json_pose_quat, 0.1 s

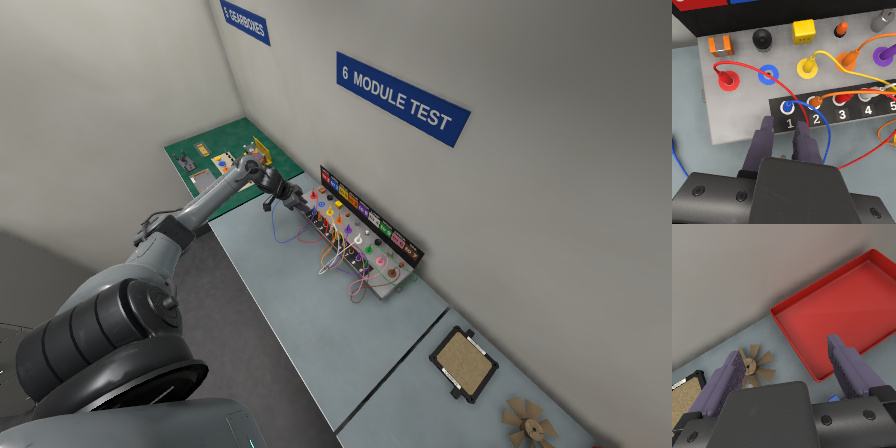R 454 -431 224, 68 -30 -67, -41 -91 0, 94. L 481 587 103, 48 -11 -87, -33 -94 -6, 25. Base. Head 50 55. Camera 206 56 802, 37 45 -82, 77 -64 0
{"right": {"position": [0.454, -0.431, 0.224], "rotation": [0.086, 0.894, -0.189, 0.397], "gripper": 0.094}, "left": {"position": [0.481, 0.587, 0.103], "rotation": [0.012, 0.952, -0.170, 0.256], "gripper": 0.025}, "base": [0.000, 0.000, 0.000], "head": [0.881, 0.956]}

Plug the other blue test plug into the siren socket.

{"right": {"position": [0.453, -0.431, 0.223]}, "left": {"position": [0.465, 0.604, 0.126], "rotation": [-0.051, 0.916, -0.290, 0.273]}}
